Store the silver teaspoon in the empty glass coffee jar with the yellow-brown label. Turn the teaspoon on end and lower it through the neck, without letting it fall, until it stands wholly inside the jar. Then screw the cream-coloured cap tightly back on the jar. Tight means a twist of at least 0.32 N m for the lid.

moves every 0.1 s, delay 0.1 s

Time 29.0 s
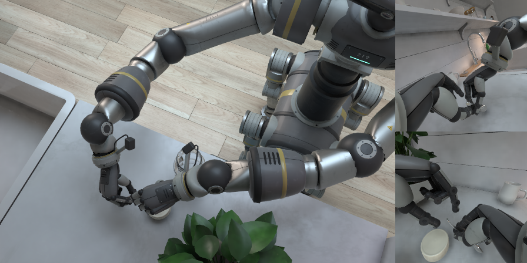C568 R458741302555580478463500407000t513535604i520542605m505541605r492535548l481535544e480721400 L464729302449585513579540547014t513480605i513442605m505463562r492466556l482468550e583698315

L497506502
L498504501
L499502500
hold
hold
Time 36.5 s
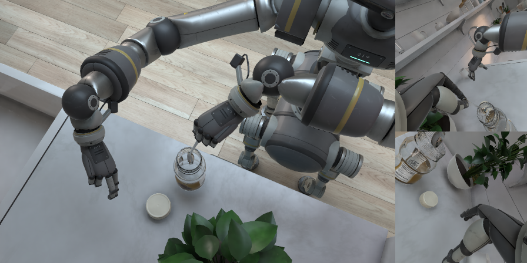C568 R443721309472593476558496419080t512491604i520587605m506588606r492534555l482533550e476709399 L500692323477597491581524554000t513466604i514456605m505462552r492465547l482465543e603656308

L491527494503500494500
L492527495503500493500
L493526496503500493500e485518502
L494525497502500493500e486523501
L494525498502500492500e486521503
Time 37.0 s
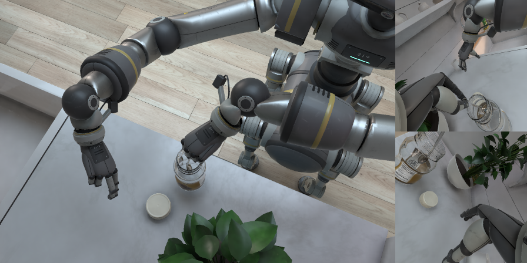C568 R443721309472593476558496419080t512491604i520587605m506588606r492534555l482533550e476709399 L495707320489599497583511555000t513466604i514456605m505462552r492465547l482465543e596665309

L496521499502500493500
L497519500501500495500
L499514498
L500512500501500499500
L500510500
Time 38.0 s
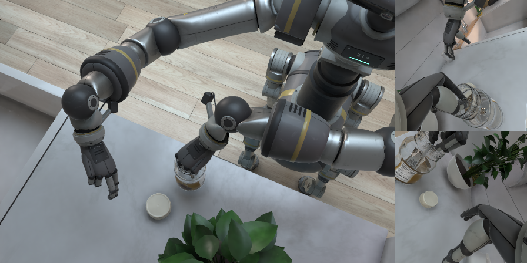C568 R443721309472593476558496419080t512491604i520587605m506588606r492534555l482533550e476709399 L494723320500600500584500555000t513466604i514456605m505462552r492465547l482465543e590678310

hold
hold
hold
L500502500
L500504500
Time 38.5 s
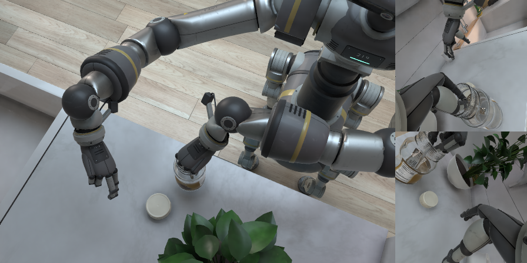C568 R443721309472593476558496419080t512491604i520587605m506588606r492534555l482533550e476709399 L494723320500600500584500555000t513466604i514456605m505462552r492465547l482465543e590679309

Lt504485494r499499499
hold
hold
Lt502493497i501507497
Lt499500500i500501500r501500500
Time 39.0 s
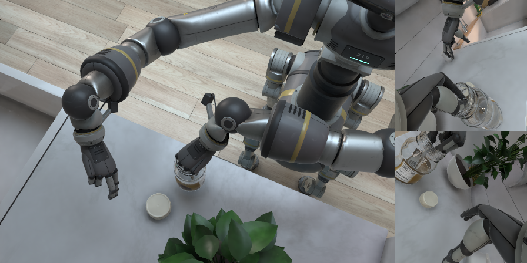C568 R443721309472593476558496419080t512491604i520587605m506588606r492534555l482533550e476709399 L494724320500600500584500555000t513465604i514456605m505462552r491464547l482465543e590679309

Lt500501500i500500499
Lt500501500i500500499
Lt500502500
Li500499500
Lt500507500i500496500m500500501r500501501
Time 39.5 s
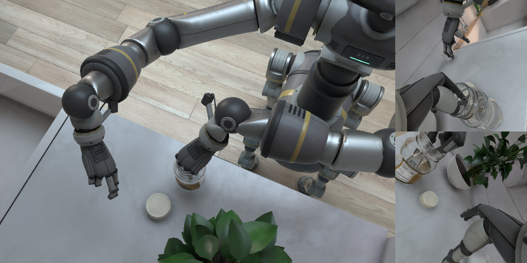C568 R443721309472593476558496419080t512491604i520587605m506588606r492534555l482533550e476709399 L494724320500600500584500555000t513466604i513453605m505463551r492464547l482465543e590679309

Lt500509500i499495500m500500504r500502503l500500502
Lt500511501i499494500m500501509r500502505l500501503
L499501499t500513502i499493501m500499509l501503504
L499501499t499515503i499492501m500499509r499500502l501501504
L499502499t499517503i499492501m500498508r499500502
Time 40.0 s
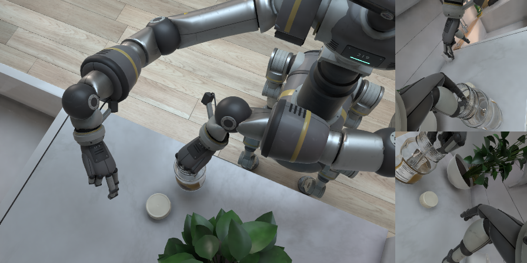C568 R443721309472593476558496419080t512491604i520587605m506588606r492534555l482533550e476709399 L493723320499600500584501555000t513465602i513452604m505465556r492466551l482467546e590679310

L499501499t499517502m499497509l500500502
L499500499t498516502i498489502r500500502
L500500499t498516502i498487503r500500502l500500501
Lt498516502i498486503m500500498
Lt498516502i498486502
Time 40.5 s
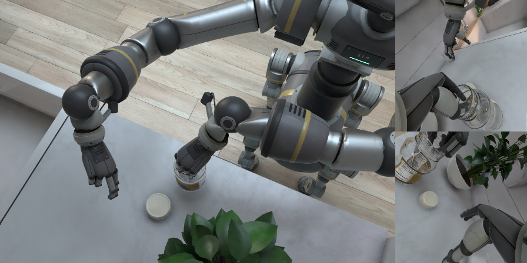C568 R443721309472593476558496419080t512491604i520587605m506588606r492534555l482533550e476709399 L493722319499600500584500555001t514471603i514453604m505462568r492466554l482467549e590678310

Lt498516502i498486502m500501497
Lt498516502i498485502
L500496500t498516502i498484502m500500498
L500486500t498516502i498484502m500501498
L500477500i498484502
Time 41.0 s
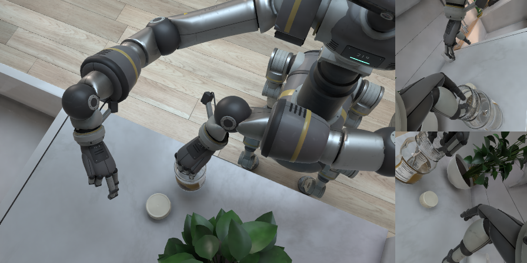C568 R443721309472593476558496419080t512491604i520587605m506588606r492534555l482533550e476709399 L493721319500600500584500555003t513473604i513451605m505462564r492466555l482467550e590678310

L500474500
L500476498504499505500t501492499i501505499
L500479497511499513500t502479496i502518496m500500497r500500498l500500498
L500482494517500519500t503474494i503523494e526503479
L500484494519500522500t500498500i499501500m500500501r500500501l500500501e529506477
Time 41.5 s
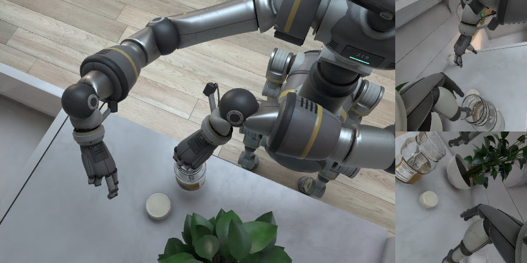C568 R443721309472593475558496419080t512491604i520587605m506588606r492534555l482533550e476709399 L493709319491599508583503556008t512475605i513446605m505463562r492466555l482467549e593674308

L500485495520499523500t499504501i499496502m500500502e530508478
L500487495521499523500t499507502i499494502e527516480
L501488494521500523500
L502489495521500522500
L502491495522499522500
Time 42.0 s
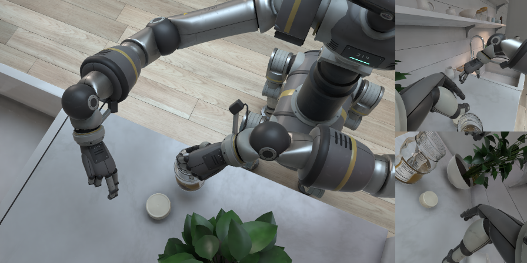C568 R443721309472593475558496419080t512491604i520587605m506588606r492534555l482533550e476709399 L492700317453578542579516560003t512472604i513449605m505463562r492466555l482467550e608681297

L501493494522499522500
R508504497502500497500 L503497493523499521500
R524509491507500492500 L506502494523499520500
R535514486510500489500 L511513493522498516500
R490496502497500503500 L500500498501500500500
